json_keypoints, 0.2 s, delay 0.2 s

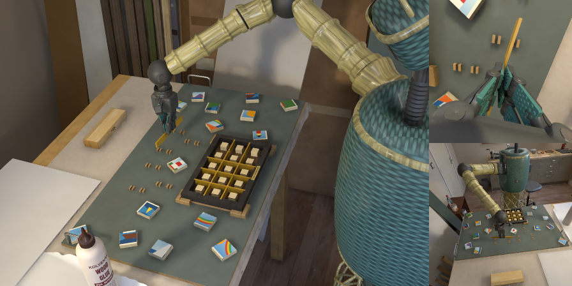R 853 -259 1006, 1 0 -100, 99 -10 1, 3. Base. Camera 86 961 2073, 34 -70 -63, -92 -38 -8
{"arm": {"points": [851.4, -259.3, 1125.6, 840.9, -257.7, 1005.5, 864.2, -260.1, 1005.7]}, "base": [0.0, 0.0, 0.000]}

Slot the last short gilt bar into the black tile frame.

{"arm": {"points": [751.8, -255.1, 1132.9, 744.0, -248.9, 1012.9, 759.9, -261.0, 1012.9]}, "base": [0.1, 0.0, 0.000]}
